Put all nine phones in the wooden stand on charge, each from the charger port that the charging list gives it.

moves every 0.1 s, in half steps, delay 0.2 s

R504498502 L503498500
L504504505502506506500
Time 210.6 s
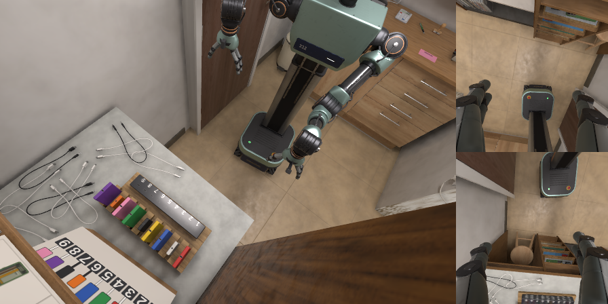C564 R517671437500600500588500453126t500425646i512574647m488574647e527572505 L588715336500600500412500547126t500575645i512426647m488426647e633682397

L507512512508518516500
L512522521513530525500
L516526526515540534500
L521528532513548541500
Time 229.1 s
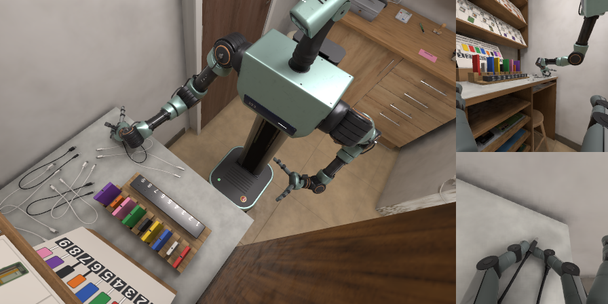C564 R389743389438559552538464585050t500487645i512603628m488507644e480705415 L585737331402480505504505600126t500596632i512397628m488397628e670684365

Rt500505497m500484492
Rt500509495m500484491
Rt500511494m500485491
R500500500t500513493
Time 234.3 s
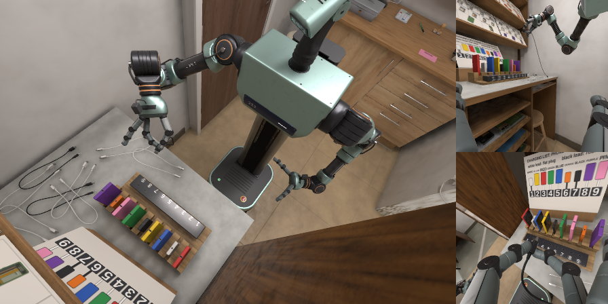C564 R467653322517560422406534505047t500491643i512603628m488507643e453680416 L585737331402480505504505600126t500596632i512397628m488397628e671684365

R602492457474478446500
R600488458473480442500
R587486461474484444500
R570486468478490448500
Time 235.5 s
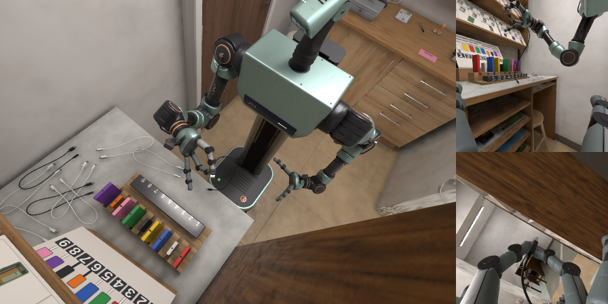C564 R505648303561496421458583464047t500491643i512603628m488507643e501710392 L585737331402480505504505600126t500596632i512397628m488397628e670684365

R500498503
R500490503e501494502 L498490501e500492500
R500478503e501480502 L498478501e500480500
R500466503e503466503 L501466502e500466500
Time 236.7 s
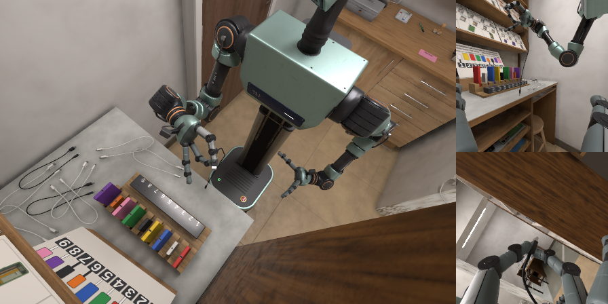C564 R505630303561497421458583464047t500491643i512603628m488507643e500694391 L585718330402480505504505600126t500596632i512397628m488397628e672667364

R500456503e501458502 L500458503e500458500
R501458502e503460500 L498458501e500458500
R501458502e503460500 L498458501e500460500
R500460503e503460503 L501460502e497462500
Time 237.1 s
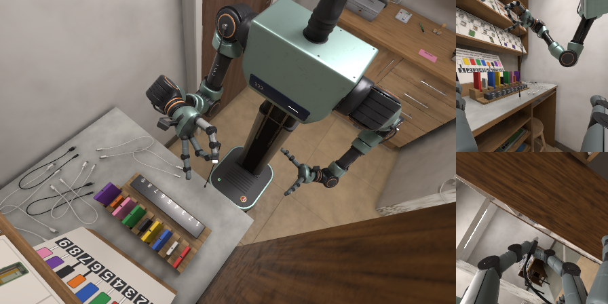C564 R505620304561496421458583464047t500491643i512603628m488507643e500684391 L585709331402480505504505600126t500596632i512397628m488397628e672658364

R500468503e508462509 L501470502e493468501
R500484503e506478508 L500482503e493482501
L498494501
hold
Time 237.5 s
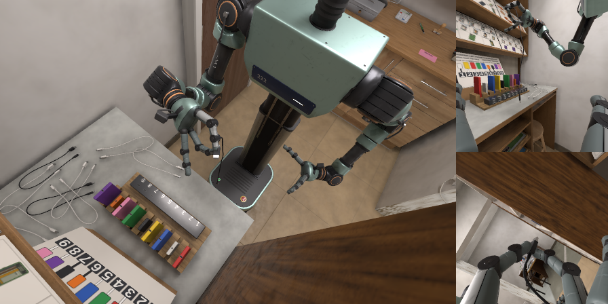C564 R505613304561497421458583464047t500491643i512603628m488507643e500675392 L585702331402480505504505600126t500596632i512397628m488397628e671650364

hold
R500496500 L501496502
hold
hold
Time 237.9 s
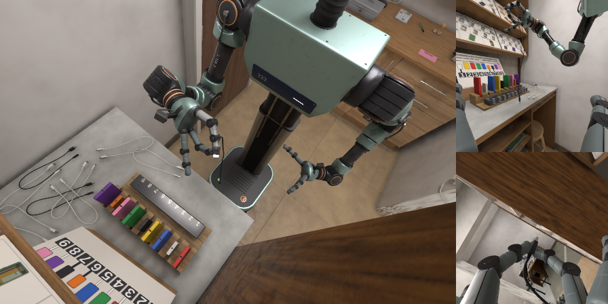C564 R505613304561497421458583464047t500491643i512603628m488507643e500675392 L585702330402480505504505600126t500596632i512397628m488397628e670649365

hold
B500499503
B499496509
B497493517
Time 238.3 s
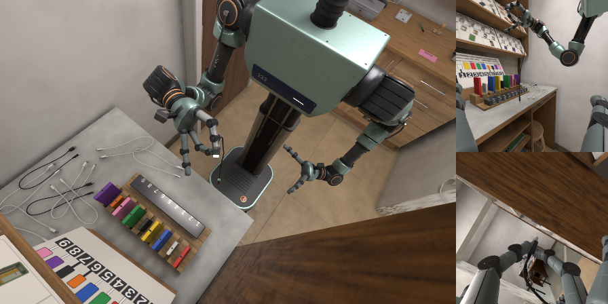C564 R505613303561497421458583464047t500491643i512603628m488507643e500675392 L585701331402480505504505600126t500596632i512397628m488397628e671649364

B496489526
B496485534
B495482542
B494479549
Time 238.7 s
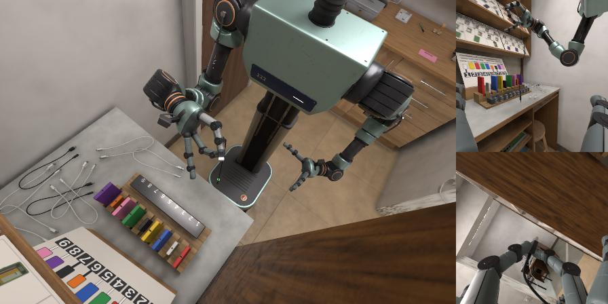C564 R508613302565497424460583462047t500491643i512603628m488507643e499675391 L586701333402480501500505600126t500596632i512397628m488397628e670649372

B493476555
B492474562
B492472567
B492469571
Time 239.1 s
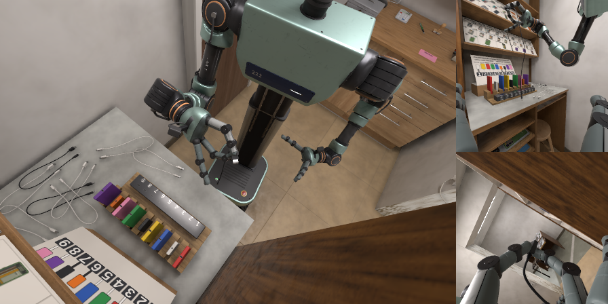C564 R517613300576497436467583456047t500491643i512603628m488507643e494675387 L589701344403480484483505598126t500596632i512397628m488397628e666649393

B491467575
B491467579
B491466580
B491465581
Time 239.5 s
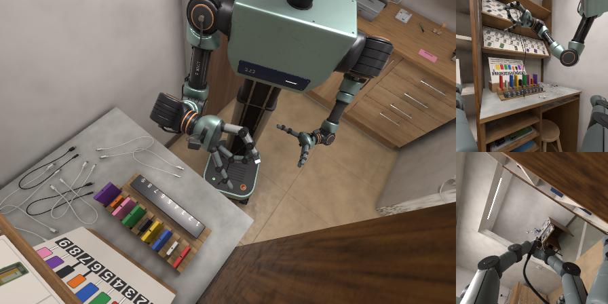C564 R529613301589497454477583450047t500491643i512603628m488507643e487675380 L590701359409480463462505592126t500596632i512397628m488397628e654649422

B491465582
B491465582
B491466580
B491467577
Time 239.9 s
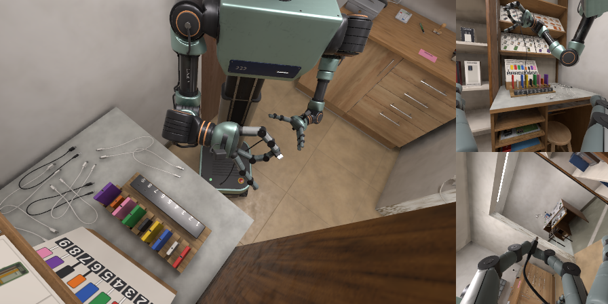C564 R541613303597497475489583446047t500491643i512603628m488507643e482675370 L587701373419480444442505582126t500596632i512397628m488397628e634649452

B491468574
B492470571
B493472566
B493474561
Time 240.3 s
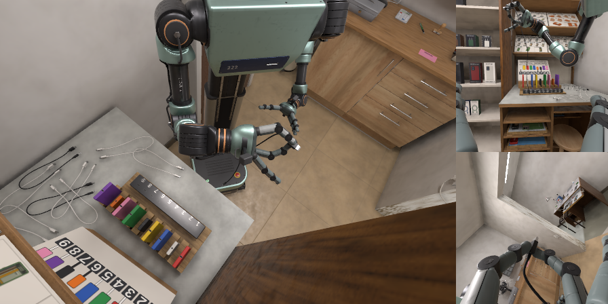C564 R552613309600496498502583445047t500491643i512603628m488507643e480675360 L580701388435480427425505566126t500596632i512397628m488397628e607649476

B493477555
B494479549
B494482542
B495485535
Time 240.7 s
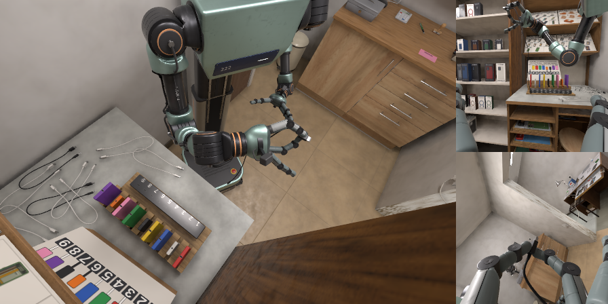C564 R561613315598496519513583446047t500491643i512603628m488507643e480675352 L573701398451480415413505549126t500596632i512397628m488397628e583649489

B496489527
B498493518
B499497509
hold
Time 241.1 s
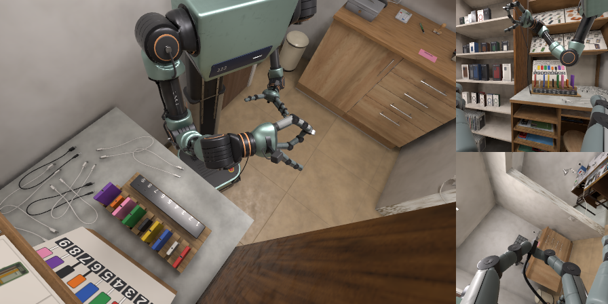C564 R564613319596496528518583448047t500491643i512603628m488507643e480675347 L568701403460480411409505540126t500596632i512397628m488397628e568649495

hold
hold
hold
hold
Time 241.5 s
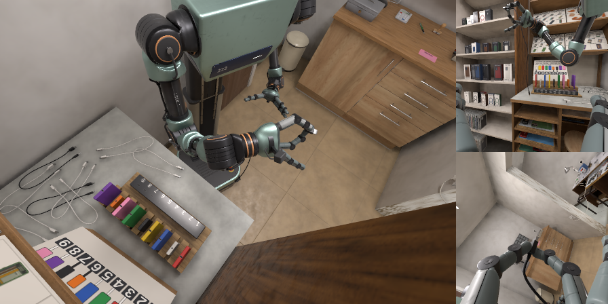C564 R565613319596497529519583448047t500491643i512603628m488507643e480675346 L568701404461480410408505539126t500596632i512397628m488397628e566649496

R496498501
hold
hold
hold
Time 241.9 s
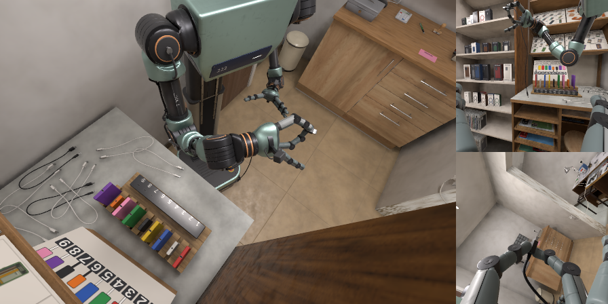C564 R565613319596496529519583448047t500491643i512603628m488507643e480675346 L568701404461480410408505539126t500596632i512397628m488397628e566649496

hold
R502518512498494504500
R506542523496488508500
R507568536496482511500
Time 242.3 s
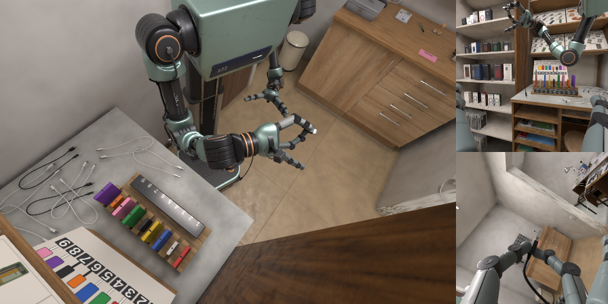C564 R565613320596497529519583448047t500491643i512603628m488507643e480675346 L568701404461480410408505539126t500596632i512397628m488397628e566649496

R500586544492478512500
R481598539488480507500
R462604529485486504500
R445604512477496501500
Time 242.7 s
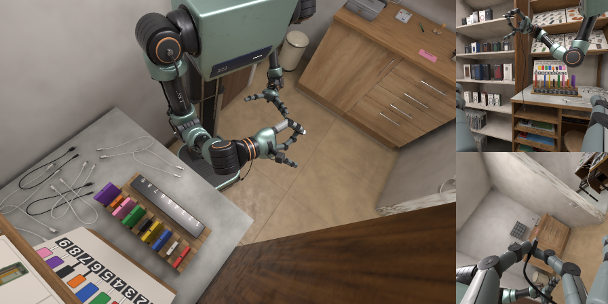C564 R566627327591505540519583447047t500491643i512603628m488507643e483676355 L568701404461480410408505539126t500596632i512397628m488397628e566649496

R440602493467504498500
R445600478456506500500
R457604470444502505500
R476606468438496507500
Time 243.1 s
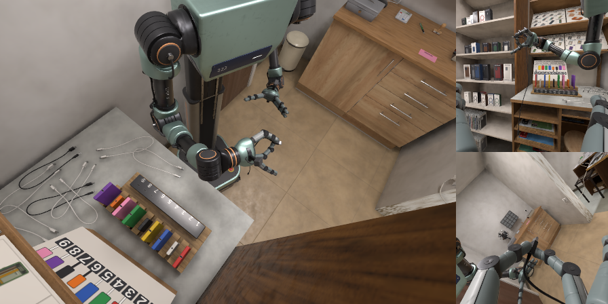C564 R555653329590515541520570431047t500491643i512603628m488507643e464679363 L568701404461480410408505539126t500596632i512397628m488397628e566649496

R489610468434488511500
R495610475433476514500
R499610483436468517500
R501604492440460519500
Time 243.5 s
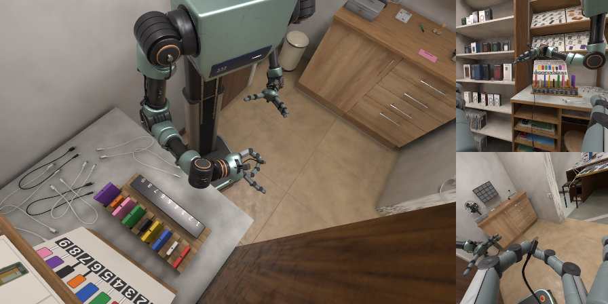C564 R550674323587535534521538410047t500491643i512603628m488507643e453678363 L568701404461480410408505539126t500596632i512397628m488397628e566649496

R500596500443452519500
R496586508447444518500
R493574514456440516500
R485564513460436515500
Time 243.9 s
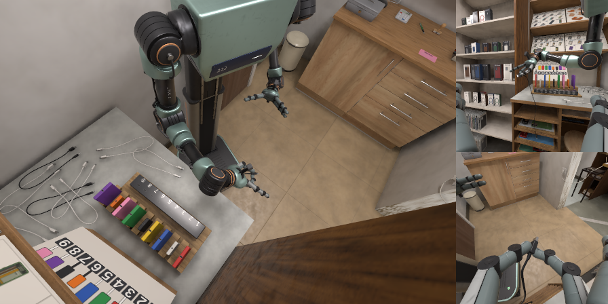C564 R549698321571561536546500411047t500491643i512603628m488507643e466679365 L568701404461480410408505539126t500596632i512397628m488397628e566649496

R476556509462434511500
R462554501462432508500
R449550488461436506500
R429548471459440503500
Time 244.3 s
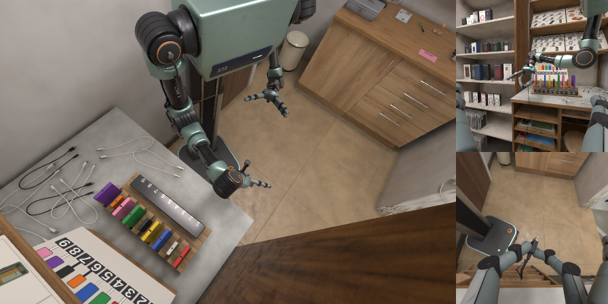C564 R545715324542581542585482451047t500491643i512603628m488507643e479679366 L568701404461480410408505539126t500596632i512397628m488397628e566649496

R415546457457444502500
R406540443456448500500
R406530437455452499500
R404520432455452499500
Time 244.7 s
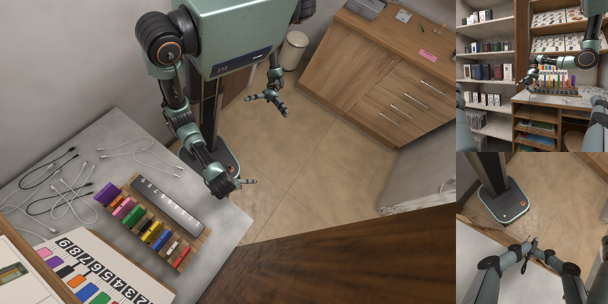C564 R528726316523593529597476499047t500491643i512603628m488507643e475679366 L568701404461480410408505539126t500596632i512397628m488397628e566649496

R408510430453452500500
R411496428450448500500
R420484432450446500500
R431472435450442500500
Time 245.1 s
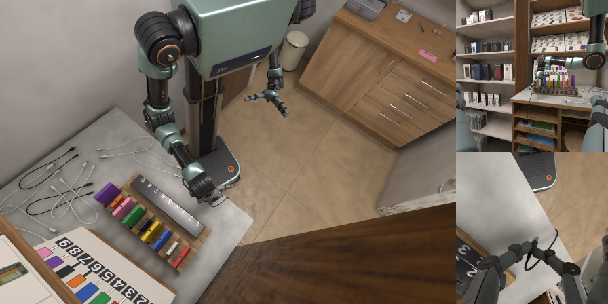C564 R508730300517598503589483541047t500491643i512603628m488507643e456678365 L568701404461480410408505539126t500596632i512397628m488397628e566649496

R446464444452440498500
R464458454456440497500
R479456463458438496500
R490462466459436498500
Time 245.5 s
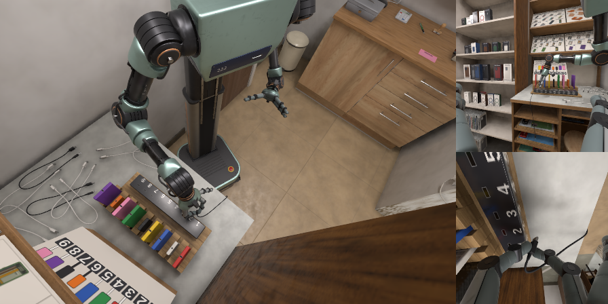C564 R495725288522595479566502575047t500491643i512603628m488507643e432670362 L568701404461480410408505539126t500596632i512397628m488397628e566649496

R496474470462436498500
R493508464466448497500
R490544459473462496500
R491554471486478499500
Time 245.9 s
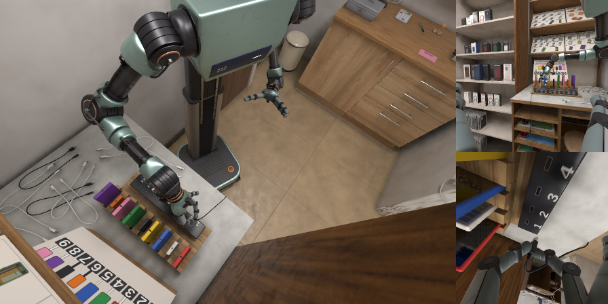C564 R492717279539585464521530593047t500491643i512603628m488507643e416658356 L568701404461480410408505539126t500596632i512397628m488397628e566649496

R496546485494492499500
R499526496
R500508500
hold
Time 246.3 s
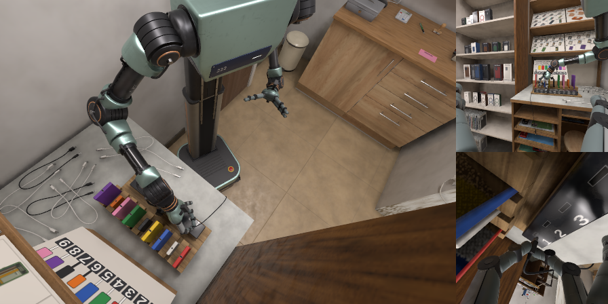C564 R490728273545581462508538592047t500491643i512603628m488507643e418660357 L568701403461480410408505539126t500596632i512397628m488397628e566649496

hold
hold
hold
hold
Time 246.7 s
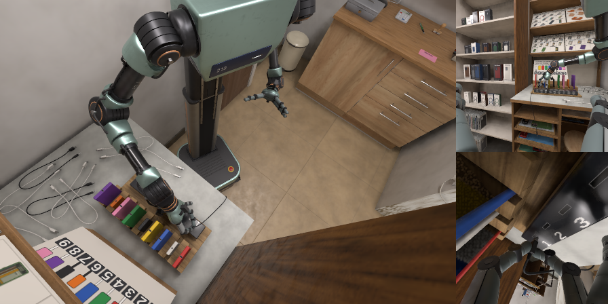C564 R490728273545581462508538592047t500491643i512603628m488507643e419661357 L568701404461480410408505539126t500596632i512397628m488397628e566649496

hold
hold
hold
hold
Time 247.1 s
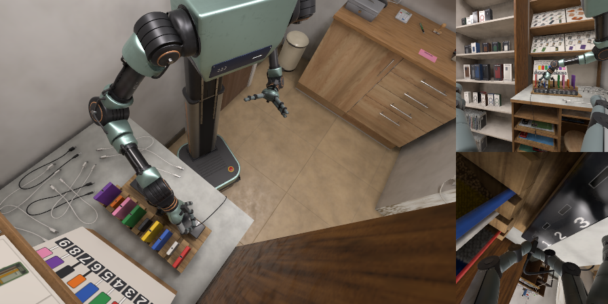C564 R490728273545581462508538592047t500491643i512603628m488507643e419661357 L568701404461480410408505539126t500596632i512397628m488397628e566649496

hold
hold
hold
hold
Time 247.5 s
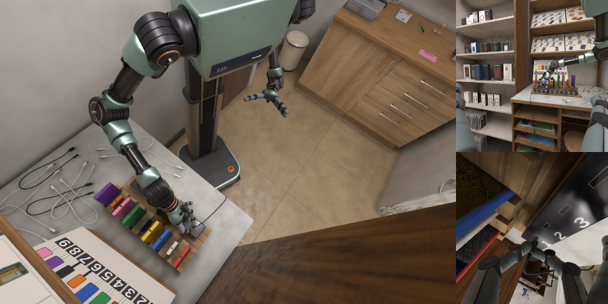C564 R490728273545581462508538592047t500491643i512603628m488507643e419661358 L568701404461480410408505539126t500596632i512397628m488397628e566649496

hold
hold
hold
hold
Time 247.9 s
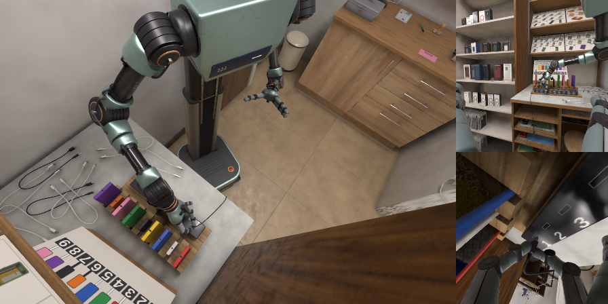C564 R490728273545581462508538592047t500491643i512603628m488507643e419661358 L568701404461480410408505539126t500596632i512397628m488397628e566649496

hold
hold
hold
hold
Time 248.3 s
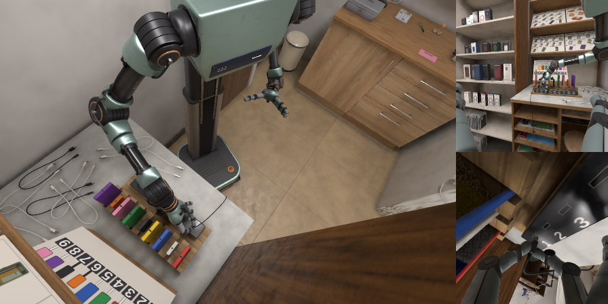C564 R490728273545581462508538592047t500491643i512603628m488507643e419661357 L568701404461480410408505539126t500596632i512397628m488397628e566649496

hold
hold
hold
hold
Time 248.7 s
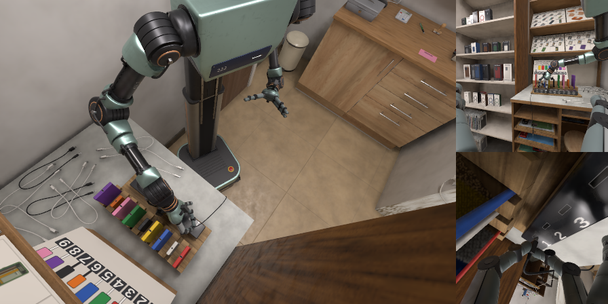C564 R490728273545581462508538592047t500491643i512603628m488507643e419661357 L568701404461480410408505539126t500596632i512397628m488397628e566649496

hold
hold
hold
hold
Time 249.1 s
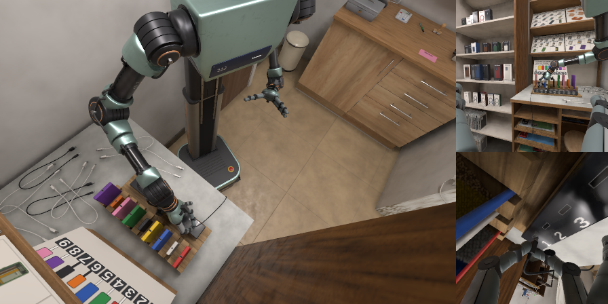C564 R490728273545581462508538592047t500491643i512603628m488507643e419661357 L568701404461480410408505539126t500596632i512397628m488397628e566649496

hold
hold
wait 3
R502502499501498494500
R503504495500498490500
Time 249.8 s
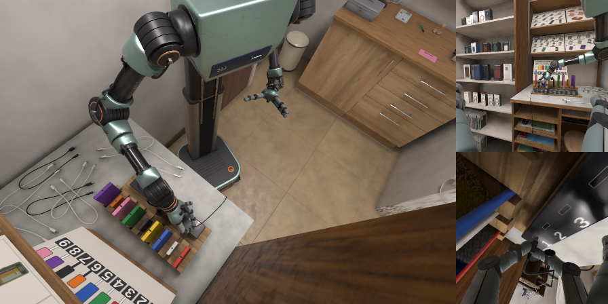C564 R490728273545581462508538592047t500491643i512603628m488507643e419661357 L568701404461480410408505539126t500596632i512397628m488397628e566649496

R504504492498500488500
R503502495500500490500
R502504496499500493500
R502504499
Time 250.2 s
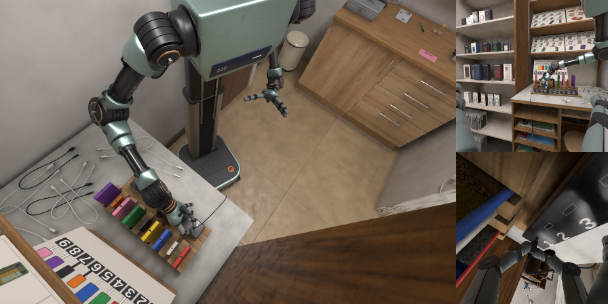C564 R491729272551577462511538592047t500491643i512603628m488507643e419661357 L568701404461480410408505539126t500596632i512397628m488397628e566649496

R500506500
R500508500
R501510502
R500512500
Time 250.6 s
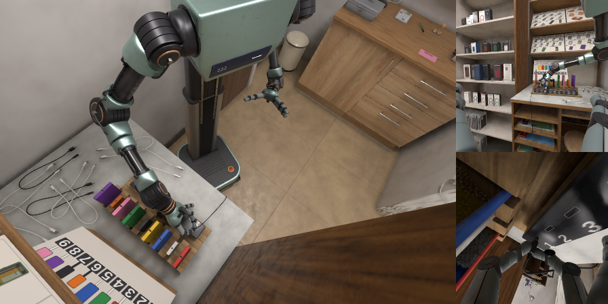C564 R491730271553576462511538592047t500491643i512603628m488507643e420661357 L568701404461480410408505539126t500596632i512397628m488397628e566649496

R500516500
R500518500
R500520500
R500522500
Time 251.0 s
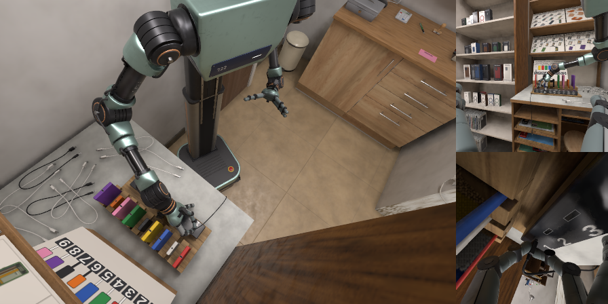C564 R492732271553576461511539591047t500491643i512603628m488506642e421663358 L568701404461480410408505539126t500596632i512397628m488397628e566649496

hold
R499516498t500499501
Rt500501500
R500512497t500503499
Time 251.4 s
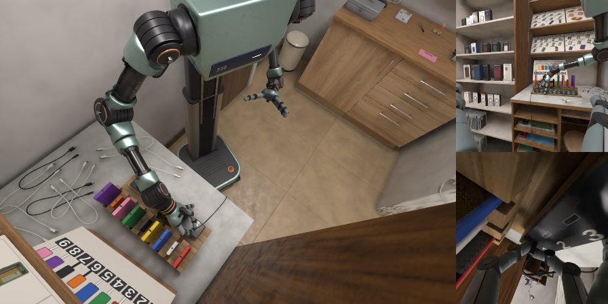C564 R492733272553575461511539591047t500490643i512603628m488506642e422663358 L567701404461480410408505539126t500596632i512397628m488397628e566649496

R499504496t500509496
R499498496t500513493
R499498496t500515492
hold
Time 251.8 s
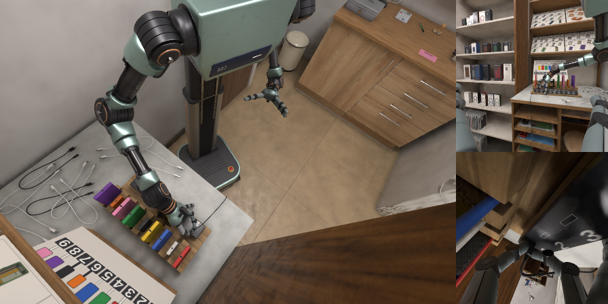C564 R492733272553576462511538592049t500488644i512603628m488504641e422664358 L568701404461480410408505539126t500596632i512397628m488397628e566649496

hold
Rt500496501m500509502
Rt500496500m500511501
Rt500496499
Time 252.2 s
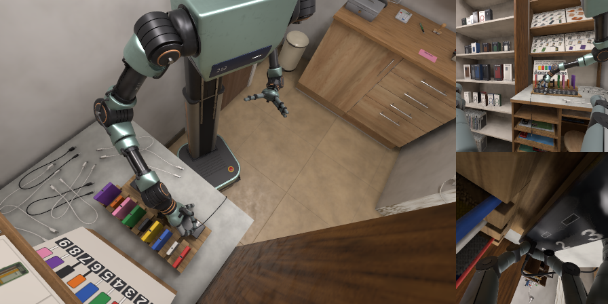C564 R492733272553576462511538592048t500489643i512603628m488505642e422663358 L568701404461480410408505539126t500596632i512397628m488397628e566649496

Rt500499499m500512501
Rt500501500m500510502
Rt500501501m500510504
Rt500499502
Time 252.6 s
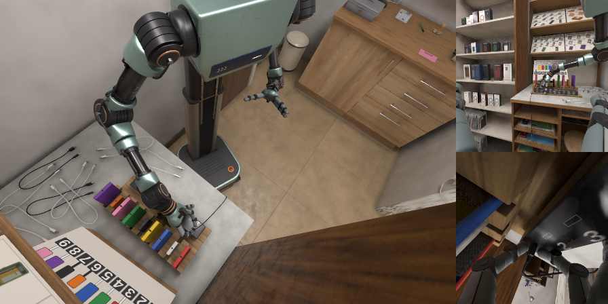C564 R492733271553576462511538592057t500486643i512603628m488517643e422663358 L568701403461480410408505539126t500596632i512397628m488397628e566649496

Rt500498502m500507504
Rm500507504
Rm500508504
Rm500510503
Rm500513503
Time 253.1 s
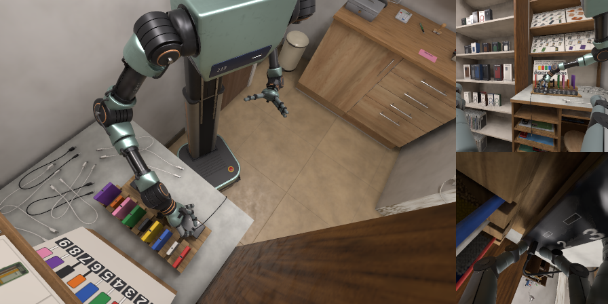C564 R491733271553576462511538592060t500484645i512603628m488519645e422663358 L568701404461480410408505539126t500596632i512397628m488397628e566649496

R500502503m500515503
R490490519m500517503
R479472538m500517503
R474448550498504501500m500511501
R481426555499508496500t500501500m500495499
R514420548506518479500m500488498
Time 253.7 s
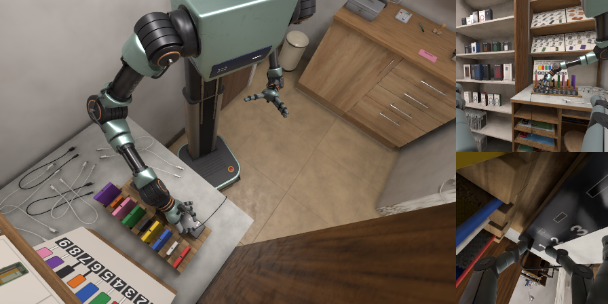C564 R489730275552576462511538592067t500484645i512603628m488532648e416659359 L568701403461480410408505539126t500596632i512397628m488397628e566649496

R551426533512530461500m500488499
R567438509514538452500
R567444496519540448500m500496500
R561444496522538445500
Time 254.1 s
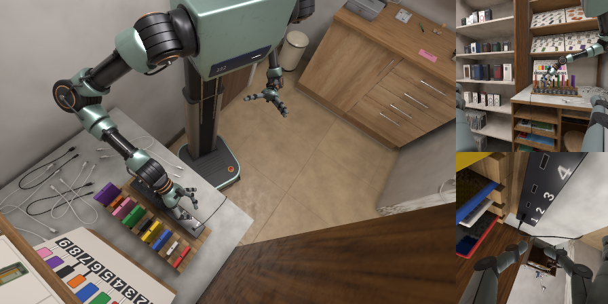C564 R492714285557570457529532590063t500484645i512603628m488525647e403644358 L567701404461480410408505539126t500596632i512397628m488397628e566649496

R554444502522534448500
R541452502520526458500
R528464500514518470500
R514482498508510485500
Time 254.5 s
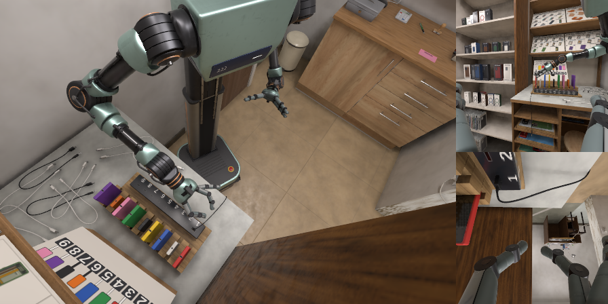C564 R504703284567554449558505581061t500484646i512603628m488522647e408651364 L568701404461480410408505539126t500596632i512397628m488397628e566649496

R506494501503502495500
hold
hold
hold
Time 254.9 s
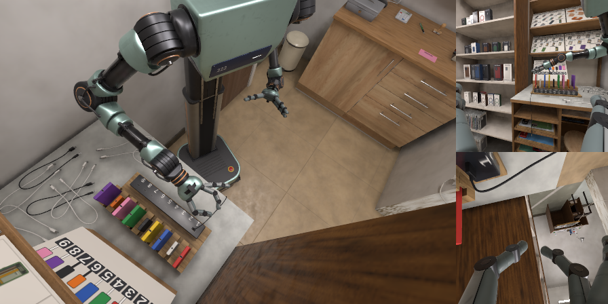C564 R509696284570546446566486574061t500484645i512603628m488521647e410653366 L568701404461480410408505539126t500596632i512397628m488397628e566649496

hold
R500500500 B500501498
B501504490
B503508480
B505513469
